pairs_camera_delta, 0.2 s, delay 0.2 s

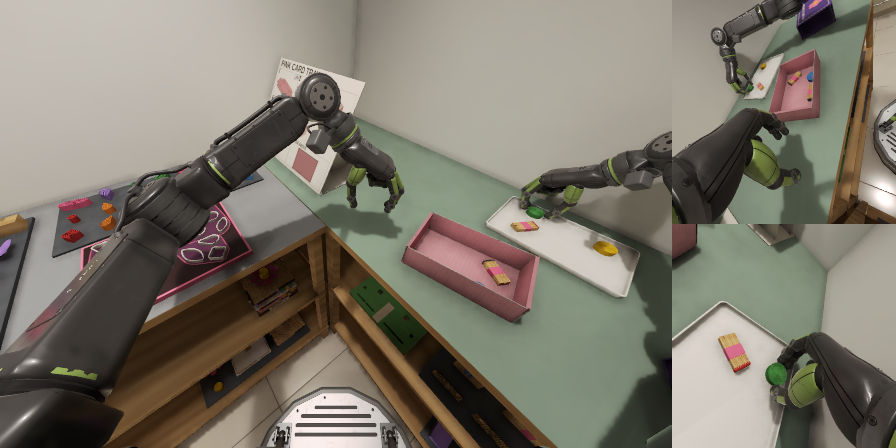R 524 -39 580, 1 70 71, -61 -56 56, 34, tips 15 23 124, 24 72 125, 7 72 125, -10 41 66, -21 39 59. L 74 -44 477, 2 72 69, -99 -7 11, 56, tips 15 -11 125, 24 -82 125, 7 -83 125, -10 -40 66, -22 -39 60. Base. Head 0 45. Camera 1203, 0 -71 -71

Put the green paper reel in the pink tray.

R: position x=+0 y=+0 z=+0 grip=-21 thumb thumb_x=+1 thumb_y=+12 thumb_z=-2 index index_x=-1 index_y=-8 index_z=-2 middle middle_x=+0 middle_y=-7 middle_z=-2 ring ring_x=+0 ring_y=+0 ring_z=-4 little little_x=+1 little_y=+1 little_z=-5 | L: position x=+0 y=+0 z=+0 grip=-1 thumb thumb_x=+0 thumb_y=+0 thumb_z=+0 index index_x=+0 index_y=+0 index_z=+0 middle middle_x=+0 middle_y=+0 middle_z=+0 ring ring_x=+0 ring_y=+0 ring_z=+0 little little_x=+0 little_y=+0 little_z=-1 | base forward=+0 left=+0 turn_left=+0.0
